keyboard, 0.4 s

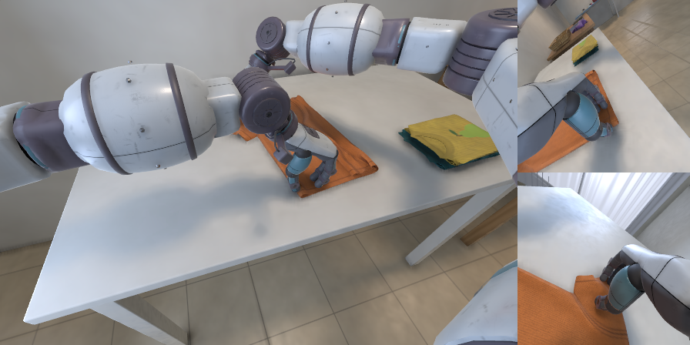R -60 399 601, -2 100 -1, -93 -2 -36, 37, tips 21 29 153, 30 86 155, 6 87 155. L 116 399 354, 0 100 0, -94 0 -35, 37, tips 21 -29 153, 30 -86 154, 6 -87 154. Base. Head -30 46. Camera 1221, 0 72 70, 100 0 0

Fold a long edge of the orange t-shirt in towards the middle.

R> f4 x1 L> f4 x1
